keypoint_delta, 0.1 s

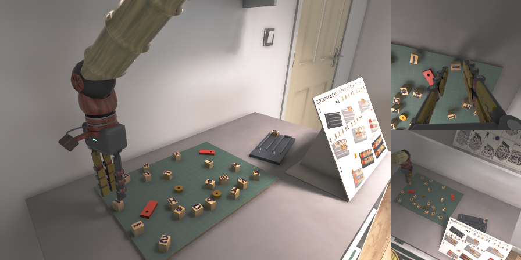R -205 373 481, 0 100 1, -82 -1 57, 34. Base. Camera 445, 0 40 91, 100 1 0

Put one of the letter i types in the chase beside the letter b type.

R500508500 B500500500
